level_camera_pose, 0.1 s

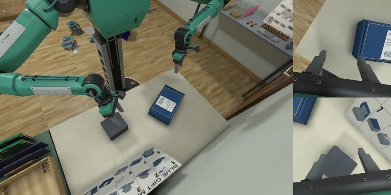R -78 608 249, 41 88 -23, -5 -23 -97, 70. L 264 620 607, 16 97 -19, -52 -8 -85, 70. Base. Camera 1613, 8 86 51, 100 -9 0
R480652312541588477495477403070 L566655402516597481448492415070 B500500500

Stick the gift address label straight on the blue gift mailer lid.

R481652312541588477495477403070 L569653408517596479447491416070
